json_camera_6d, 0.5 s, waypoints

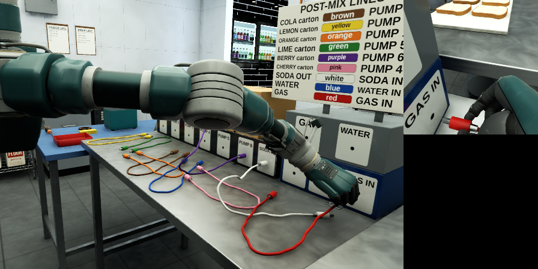R 370 165 746, 46 72 53, 59 20 -78, 4, tips 16 33 124, 16 59 126, 7 45 63, -10 43 56, -22 42 51. Base. Camera 1195, 3 -97 -23
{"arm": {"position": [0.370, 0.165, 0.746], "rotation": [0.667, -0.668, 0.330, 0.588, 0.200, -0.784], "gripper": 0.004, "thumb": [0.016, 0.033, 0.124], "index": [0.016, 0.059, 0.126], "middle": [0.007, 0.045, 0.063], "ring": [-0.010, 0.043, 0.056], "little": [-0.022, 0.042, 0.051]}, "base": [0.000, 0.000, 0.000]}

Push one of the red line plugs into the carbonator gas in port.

{"arm": {"position": [0.385, 0.164, 0.757], "rotation": [0.650, -0.695, 0.308, 0.588, 0.201, -0.784], "gripper": 0.000, "thumb": [0.017, 0.045, 0.120], "index": [0.017, 0.047, 0.122], "middle": [0.007, 0.045, 0.063], "ring": [-0.010, 0.042, 0.056], "little": [-0.021, 0.041, 0.051]}, "base": [0.000, 0.000, 0.000]}
